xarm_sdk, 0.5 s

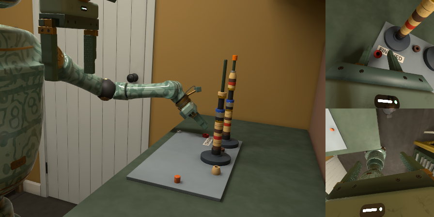R 462 -192 360, 0 0 -100, 0 -100 0, 110. L 613 580 67, 72 12 -68, 17 -99 0, 46. Base. Camera 764 -660 428, -26 94 -24, 96 28 6
right.set_servo_cartesian([461.7, -191.6, 359.8, 180.0, 0.1, 0.0])
right.set_gripper_position(850)
left.set_servo_cartesian([613.0, 580.4, 67.0, 180.0, -47.0, 9.6])
left.set_gripper_position(354)
base.move(0.0, 0.0, 0.0)

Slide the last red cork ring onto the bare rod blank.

right.set_servo_cartesian([461.8, -191.6, 359.8, 180.0, 0.0, 0.0])
left.set_servo_cartesian([620.0, 580.7, 36.0, 180.0, -46.9, 9.6])
base.move(-0.1, -0.1, 0.0)
